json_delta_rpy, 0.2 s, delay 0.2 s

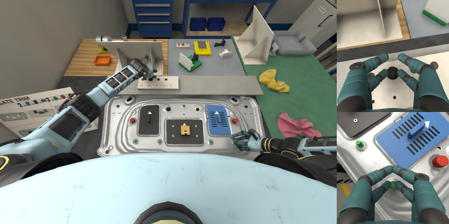R 248 -370 14, 35 42 -84, 77 -64 0, 0, tips 19 -6 130, 19 6 130, -19 12 131, -19 -11 131. L 680 122 59, 60 -11 -79, -18 -98 -1, 16, tips 18 17 130, 19 -16 130, -19 -16 130, -19 17 130. Base. Head 0 64. Camera 115 -2 635, 43 0 -90, 0 -100 0

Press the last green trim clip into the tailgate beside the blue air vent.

{"right": {"position": {"x": 0.0, "y": -0.3, "z": -5.6}}, "left": {"position": {"x": 0.2, "y": 0.2, "z": -2.7}, "grip": 0.18}}
